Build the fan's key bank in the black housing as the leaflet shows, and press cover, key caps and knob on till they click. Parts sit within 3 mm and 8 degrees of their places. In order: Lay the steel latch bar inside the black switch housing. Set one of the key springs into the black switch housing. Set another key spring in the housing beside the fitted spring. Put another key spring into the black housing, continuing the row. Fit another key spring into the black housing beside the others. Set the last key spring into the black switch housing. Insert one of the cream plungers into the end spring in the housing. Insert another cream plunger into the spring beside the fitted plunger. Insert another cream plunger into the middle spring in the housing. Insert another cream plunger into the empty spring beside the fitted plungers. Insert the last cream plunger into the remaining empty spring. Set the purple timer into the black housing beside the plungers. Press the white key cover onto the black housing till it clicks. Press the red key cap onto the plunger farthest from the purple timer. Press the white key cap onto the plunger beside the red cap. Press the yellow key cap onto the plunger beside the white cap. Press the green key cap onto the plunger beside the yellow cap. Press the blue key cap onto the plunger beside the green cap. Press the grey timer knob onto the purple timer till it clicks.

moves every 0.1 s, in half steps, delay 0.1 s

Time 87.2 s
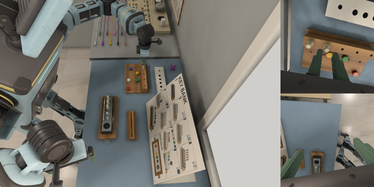C556 R454655288500600500405500468110e396626244 L512707447501600499504499400021e459648505

L500500498
hold
hold
L500514498
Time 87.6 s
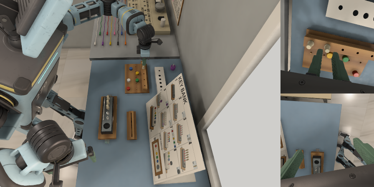C556 R454655288500600500405500468110e396626244 L512707447500600500504500400021e459648505

L500530498
L500532500
L502526500
L500518500
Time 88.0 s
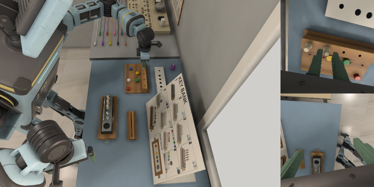C556 R454655288500600500405500468110e396626244 L512712447500600500504500400021e459651504

L500512502
L500506502
hold
hold
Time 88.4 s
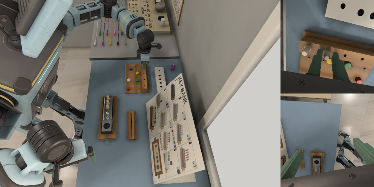C556 R454655288500600500405500468110e396626244 L512715447500600500504500400021e459651504

L500500500500500500478
hold
hold
hold
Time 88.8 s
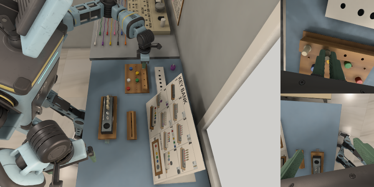C556 R454655288500600500405500468110e396626244 L512715447500600500504500400010e459651504

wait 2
L500484500
L500468498
L500458500
L498456498
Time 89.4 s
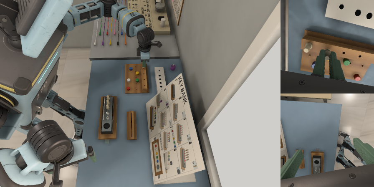C556 R454655288500600500405500468110e396626244 L512709447501600500504500400010e459650504

L493452488e502478500
L484450475
L471454452
L458462430
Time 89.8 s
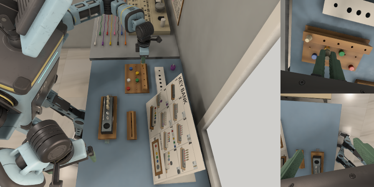C556 R454655288500600500405500468110e396626244 L508699441501600500504500400010e461646503

L453466419
L449472415500500502500e530488464
L449476415e533488456
L449478415e535490448
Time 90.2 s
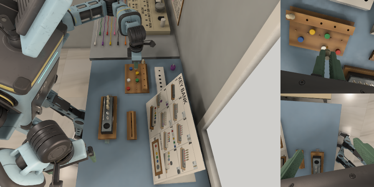C556 R454655288500600500405500468110e396626244 L497692422500600500504500400010e468643494

L449480413e536492440
L451480413e536490434
L451484413e534492430
L451486411e532492424
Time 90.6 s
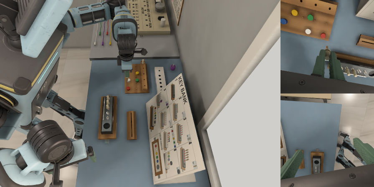C556 R454655288500600500405500468110e396626244 L486688403500600500504500400010e476642480

L451490411e529492418
L449492411
L449496413
L451500413
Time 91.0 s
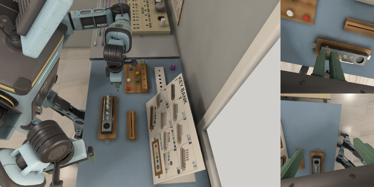C556 R454655288500600500405500468110e396626244 L475686384500600500504500400010e481640461

L451510415498500498500
L453520421
L469534444
L482544467500500500500
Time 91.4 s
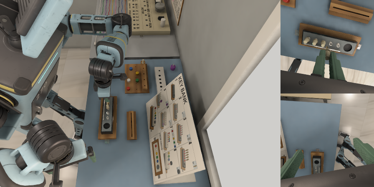C556 R454655288500600500405500468110e396626244 L465690367501600500504500400010e482642443

L493548486
L498544496e498518496
L500526500
hold
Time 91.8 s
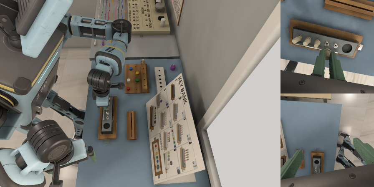C556 R454655288501600500405500468110e396626244 L464699365501600500504499400010e482646441

L500502502
hold
hold
L500506502
L500512502
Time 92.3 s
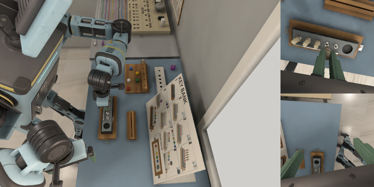C556 R454655288500600500405500468110e396626244 L464700366501600500504499400010e482647442

L500514502
L500516502
L500518500
L500520500
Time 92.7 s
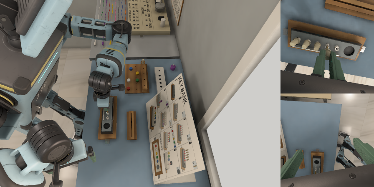C556 R454655288500600500405500468110e396626244 L464703366501600500504499400010e482649442

L500520500
L500518500
L502516500
L500514500
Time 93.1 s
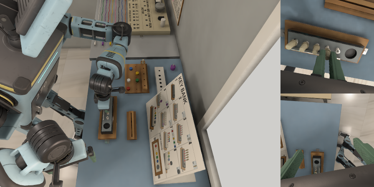C556 R454655288500600500405500468110e396626244 L464707366501600499504499400010e482651442

L500510500
hold
hold
hold
L500506500
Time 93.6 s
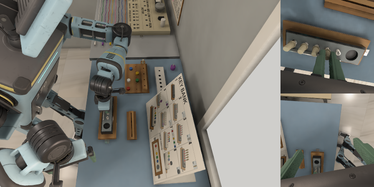C556 R454655288500600500405500468110e396626244 L464709366501600499504499400010e482652442

L500512500500500500510
L500508500500500500507
L500502500
hold
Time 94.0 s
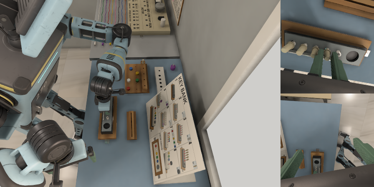C556 R454655288500600500405500468110e396626244 L464710366501600499504499400017e481653442

L500496500
L500478500
L502458502500500500504
L509450515
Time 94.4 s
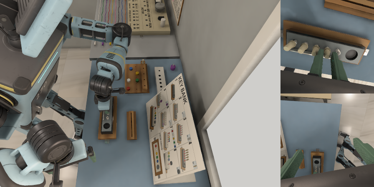C556 R454655288500600500405500468110e396626244 L464705366501600499504499400021e482651442

L516454537e504468538
L530466562e502474566
L539480584e495486590
L546490595e488492601
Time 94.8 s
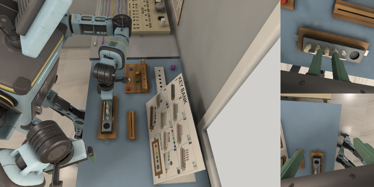C556 R454655288500600500405500468110e396626244 L470698379501600499504499400021e482645456

L546496595
L546500595
L546504595
L548508597500498500500
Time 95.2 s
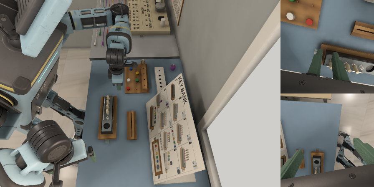C556 R454655288500600500405500468110e396626244 L481698400501600499504499400021e476645478

L548510597
L546510595e458496575
L546512593e456494571
L548516593e456500563
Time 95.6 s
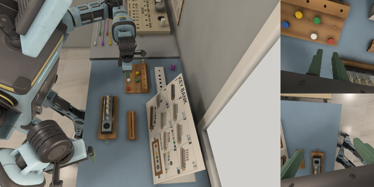C556 R454655288500600500405500468110e396626244 L491700421501600499504499400021e467645496

L550520593e457500555
L550520593
L552518591
L549518589
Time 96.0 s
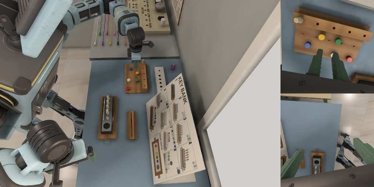C556 R454655288500600500405500468110e396626244 L501704439501600499505499400021e460646504

L547516583
L538510568500502500500
L527508548
L514504525
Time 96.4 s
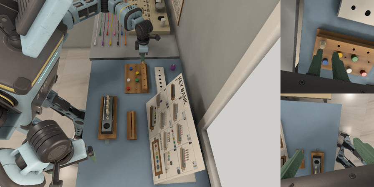C556 R454655288500600500405500468110e396626244 L511707457500600499504499400021e453647510

L504502508
hold
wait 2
L500514500
L500528500
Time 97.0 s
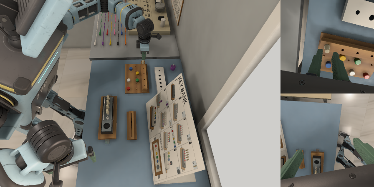C556 R454655288500600500405500468110e396626244 L511707458501600500504500400021e453647510

L500532500
L500526500
L500518500
L500512500
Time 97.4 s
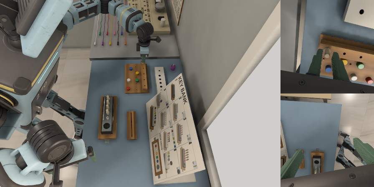C556 R454655288500600500405500468110e396626244 L511714458500600500504500400021e453649510

hold
L500502500
L500500500500500500478
L500500500
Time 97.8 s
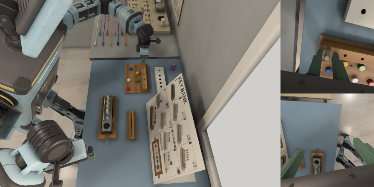C556 R454655288500600500405500468110e396626244 L511715458500600500504500400021e453650510

hold
hold
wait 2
L500484500e502488500
L500466500
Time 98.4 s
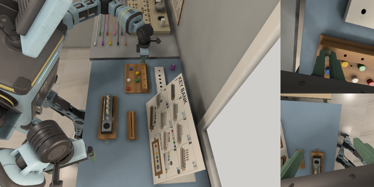C556 R454655288500600500405500468110e396626244 L511715458500600500503500400010e454649510

L498458500
L498454498
L493452484
L486452469
